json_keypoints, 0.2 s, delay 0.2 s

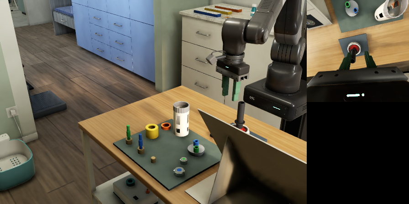R 519 84 184, 0 0 -100, -11 -99 0, 39. Base. Camera 1340 752 680, -53 -72 -45, -80 60 -3
{"arm": {"points": [519.3, 84.0, 304.4, 522.3, 113.5, 184.4, 515.6, 55.1, 184.3]}, "base": [0.0, 0.0, 0.000]}

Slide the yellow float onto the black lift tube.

{"arm": {"points": [605.3, 7.3, 302.5, 608.9, 50.4, 182.4, 600.4, -36.0, 182.6]}, "base": [-0.1, 0.0, 0.000]}
